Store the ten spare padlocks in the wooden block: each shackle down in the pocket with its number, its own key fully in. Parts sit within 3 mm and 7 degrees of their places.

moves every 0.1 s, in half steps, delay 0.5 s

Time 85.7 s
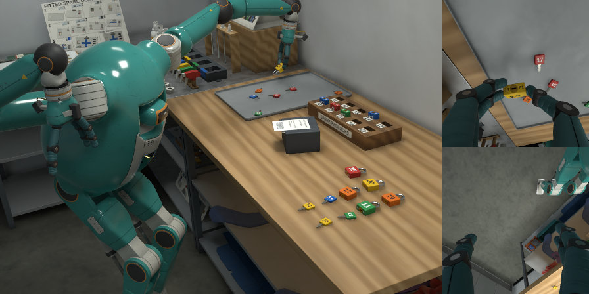C526 R402640538500600500539500592126t500425646i512574647m488574647e337617549 L551678794481598494504495400031t500525645i512479646m488475647e492616772

L550486399510498475500
L554486390510496473500
L557486387509496472500
L557486387509496472500
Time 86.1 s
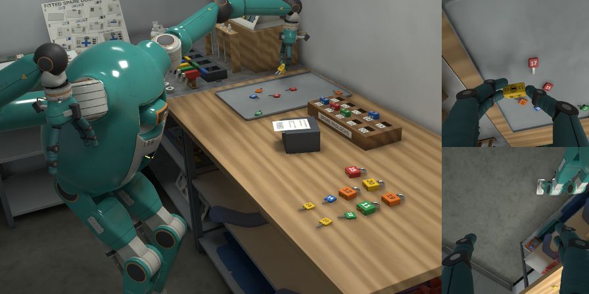C526 R402640538500600500539500592126t500425646i512574647m488574647e337617549 L555677787487599497505498400030t500524645i512481645m488475647e490614773

L556486385509496472500
L555488388509496472500
L555488388510498473500e545500459
L555488388510498473500
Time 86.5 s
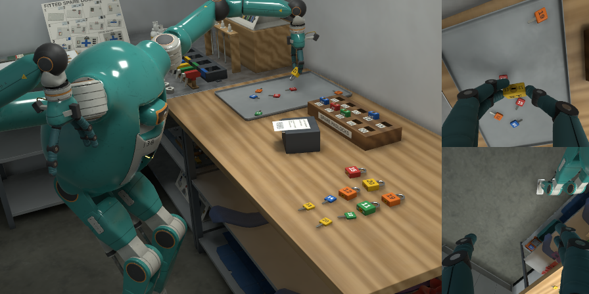C526 R402640538500600500539500592126t500425646i512574647m488574647e337617549 L567675764507600505508505400029t500524645i512482645m488475647e490612773

L555488388509496472500
L554490390509496472500
L555488388509498472500
L556488389511498471500
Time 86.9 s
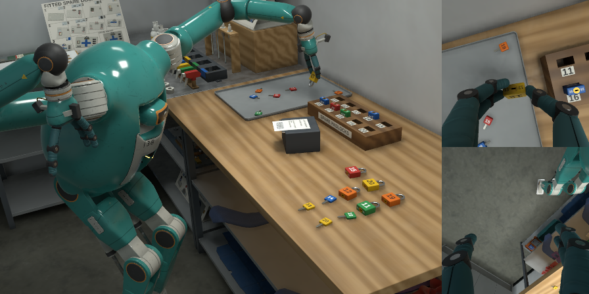C526 R402640538500600500539500592126t500425646i512574647m488574647e337617549 L578672742525596512512510401029t500524645i512482645m488475647e496613768

L555492392511498471500
L551496397508498474500e543510409
L541504414505498478500e534512418
L531512439505498482500e522516439
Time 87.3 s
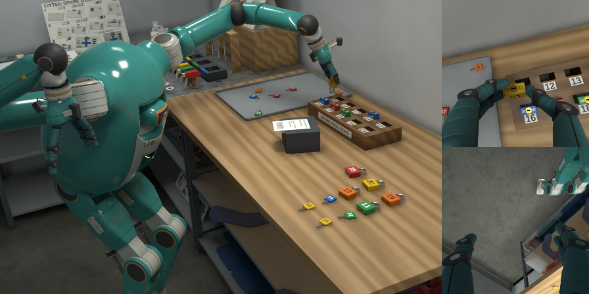C526 R402640538500600500539500592126t500425646i512574647m488574647e338617549 L591670718545587520517514402029t500524645i512482645m488475647e507614756

L516518468504500489500e512514465
L507516488
hold
L500504500
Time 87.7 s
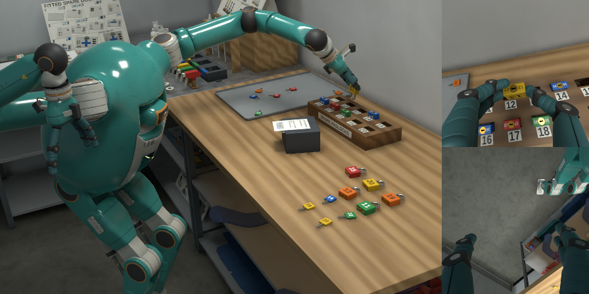C526 R402640538500600500539500592126t500425646i512574647m488574647e338617549 L604668694561575526521516404029t500524645i512482645m488475647e518617736

hold
hold
hold
L499504498503498496500
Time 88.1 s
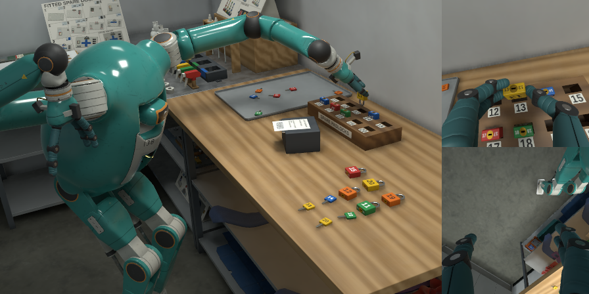C526 R402640538500600500539500592126t500425646i512574647m488574647e337617549 L607671688565570528523517404029t500524645i512482645m488475647e521619727

L498508496506496493500
L498518496507496492500
L499524498507498492500
L497530499
L497530499502500499500
L500524500
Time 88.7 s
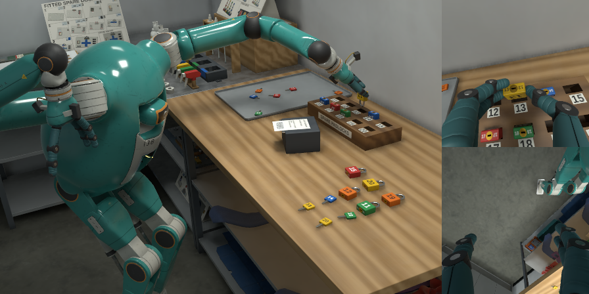C526 R402640538500600500539500592126t500425646i512574647m488574647e337617549 L607671688566569529524517404029t500524645i512482645m488475647e521620727

L500514500
hold
hold
hold
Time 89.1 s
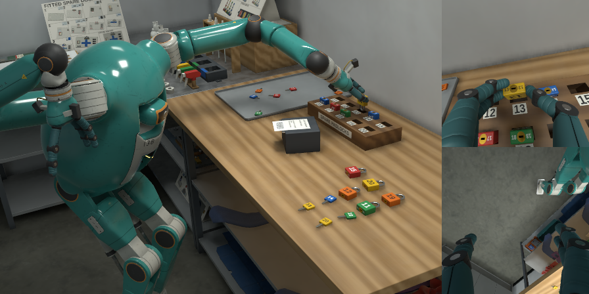C526 R402640538500600500539500592126t500425646i512574647m488574647e337617549 L607676687569565533526520406029t500524645i512482645m488475647e522623725

hold
hold
L500500500
L503504501501498502500
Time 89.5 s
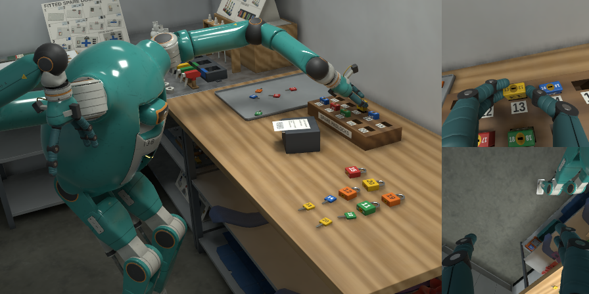C526 R402640538500600500539500592126t500425646i512574647m488574647e337617549 L607680687569565533526521406029t500524645i512482645m488475647e522624725

L503506501
L500508500
L500510500
L499510498
L500510500
L500510500
L500510500
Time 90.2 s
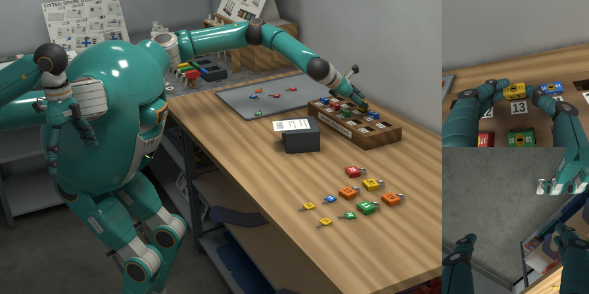C526 R402640538500600500539500592126t500425646i512574647m488574647e337617549 L607681688568565534527521406029t500524645i512482645m488475647e522625724

L498508501
L498510501
L500510500
L500508500
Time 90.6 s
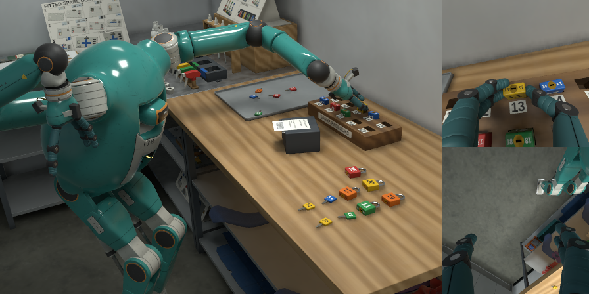C526 R402640538500600500539500592126t500425646i512574647m488574647e337617549 L607683687568565534527521406029t500524645i512482645m488475647e523626723

hold
L498508501
L500500500500500500500
L500500500501500502500
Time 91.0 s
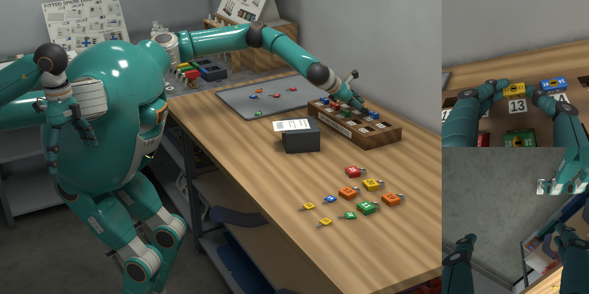C526 R402640538500600500539500592126t500425646i512574647m488574647e337617549 L607685687568565534527521406028t500524645i512482645m488475647e523627723

hold
hold
hold
hold
Lt500495499
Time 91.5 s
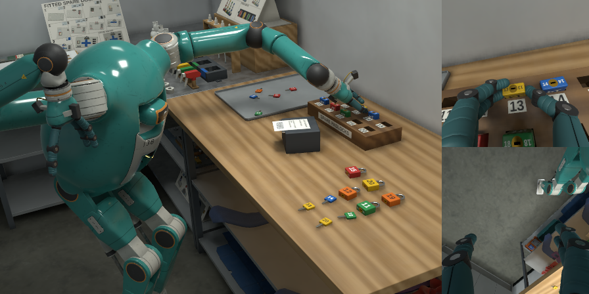C526 R402641538500600500539500592126t500425646i512574647m488574647e337617549 L607685687569565534527520406028t500524645i512482645m488475647e523627723

Lt500498500m500505499
Lt500501500m500499500
L500502500t500502500i500498500m500498500
Lt500503500i500496500m500497500
Lt500504500i500495500m500497500
Lt500504500
Lt500504500m500499500
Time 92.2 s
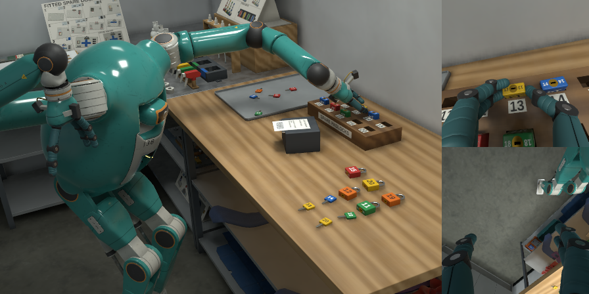C526 R402640538500600500539500592126t500425646i512574647m488574647e337617549 L607685687568565534527521406028t500524645i512482645m488474647e523627723

Lt500505501
L498498501m500501500
L497494499t500505501
L496482497
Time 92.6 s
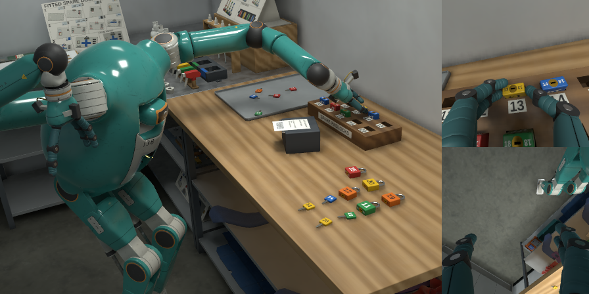C526 R402640538500600500539500592126t500425646i512574647m488574647e337617549 L607685687568565534527521406033t500525645i512479645m488471647e523627723

L494464496t500501500i500497501
L496446497t500499500i500496501
L502434499i500495501
L505440502
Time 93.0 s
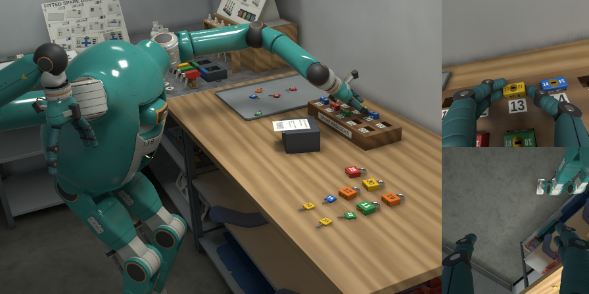C526 R402640538500600500539500592126t500425646i512574647m488574647e337617549 L607685688568565534527521406038t500529645i512477645m488470647e523627723

L509456505
L506476504
hold
hold
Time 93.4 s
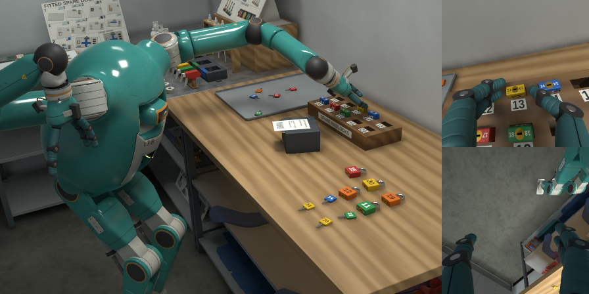C526 R402640538500600500539500592126t500425646i512574647m488574647e337617549 L606678687568565534527521406041t500531645i512475646m488471647e522624724

hold
B501499501
B502497503
B504493505
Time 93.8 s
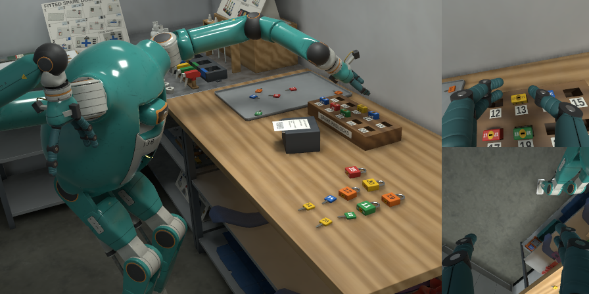C526 R402640538500600500539500592126t500425646i512574647m488574647e337617549 L607668688568565534527521406041t500530645i512472646m488471647e522619725

L501500497 B506490507
B508487509
B509484512
B511481515
B513479516
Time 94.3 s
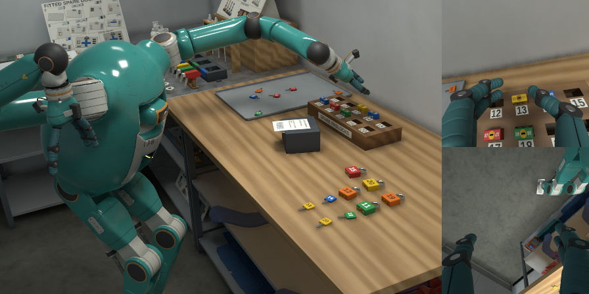C526 R403640537500600500538500592126t500425646i512574647m488574647e338617548 L607668688568565534527521406041t500530645i512472646m488471647e521620725

B515476518
B517474520
B518472522
B519469523
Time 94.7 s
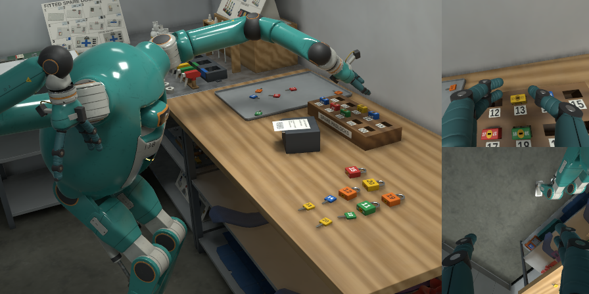C526 R407640531500600500536500593126t500425646i512574647m488574647e342617540 L607668687567565536530521407041t500530645i512472646m488471647e521620722

B520467524
B521466526
B522465527
B523464528
